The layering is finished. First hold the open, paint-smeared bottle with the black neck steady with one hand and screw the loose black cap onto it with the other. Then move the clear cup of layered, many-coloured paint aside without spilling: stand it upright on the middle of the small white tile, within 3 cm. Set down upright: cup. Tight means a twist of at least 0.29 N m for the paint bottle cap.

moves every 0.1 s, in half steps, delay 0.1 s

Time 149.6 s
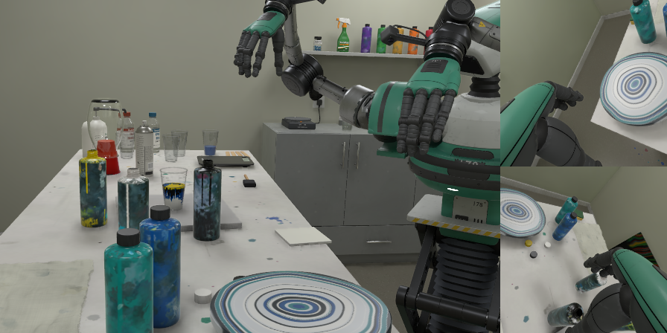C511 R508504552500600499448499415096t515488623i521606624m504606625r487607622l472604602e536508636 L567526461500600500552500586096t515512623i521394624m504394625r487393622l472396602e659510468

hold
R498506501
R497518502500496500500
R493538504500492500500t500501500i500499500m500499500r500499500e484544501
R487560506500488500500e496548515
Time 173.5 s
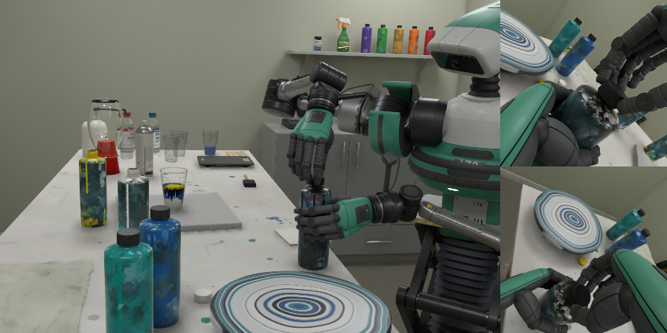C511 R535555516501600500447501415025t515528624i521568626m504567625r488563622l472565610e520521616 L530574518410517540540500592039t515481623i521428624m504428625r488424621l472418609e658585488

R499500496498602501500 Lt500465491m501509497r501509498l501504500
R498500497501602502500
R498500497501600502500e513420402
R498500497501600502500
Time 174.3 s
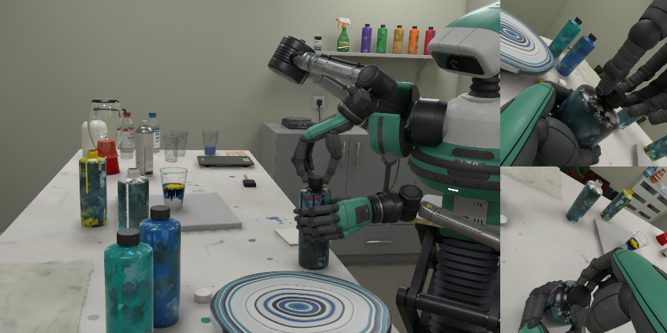C511 R535555515500600499409500541025t514528624i521568626m504567625r488563622l472565610e526496582 L530575517410517540540499592039t516481623i521428624m504428624r488424621l472419609e658585488

R498500501502540499500t501503500i500498500m500499500
R497500499502518499500t500499500i500501500m500501500r500501500l500501500
R497502499502508499500t500499500r500502500l500502500
Rt501499500i500502500m500502500r500503500l500503500
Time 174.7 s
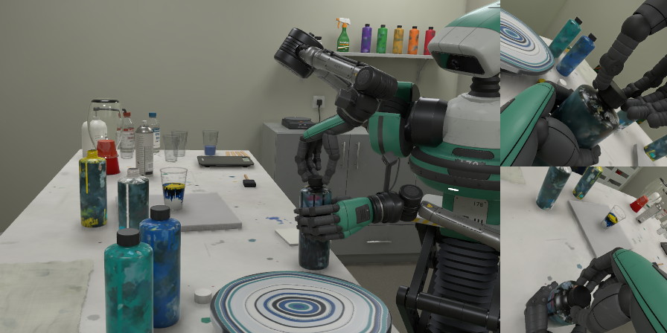C511 R534555515500600499419500558028t513526624i521569626m504568625r488564622l472566610e528494578 L530575518410517540540499592039t516481623i521428624m504428624r488424621l472418609e658585488

R500500500t501498500i500503500m500503500r500503500l500503500
Rt502495500i500505500m500506500r500506500l500506500
Rt502494500m500504500r500509500l500509500
Rt501496500i500502500r500507500
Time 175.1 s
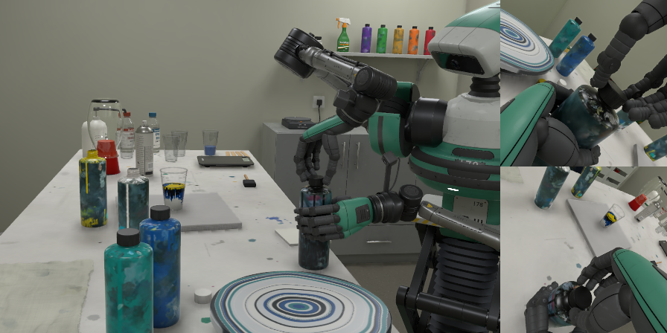C511 R534555515500600500419500559037t514521624i521574626m504573625r488571622l472573610e528494578 L530575518410517540540500592039t515481623i521428624m504428624r488424621l472418609e658585488

Rl501503500
R500500500500486500500
R500500500500462500500
R500500500500436500500e490506546
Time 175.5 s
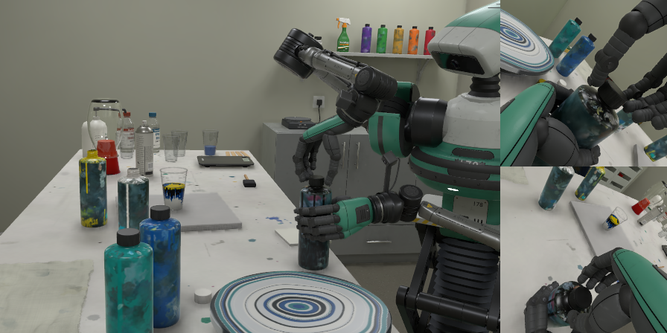C511 R534555515500600500412500548039t514520624i521574626m504574625r488575622l473576610e527494580 L530575517410517540540500592039t515481623i521428624m504428624r488424621l472418609e658585488

R501500502500416500500
R501500502500404500500
R501500502499400498500
R501502502500400500500
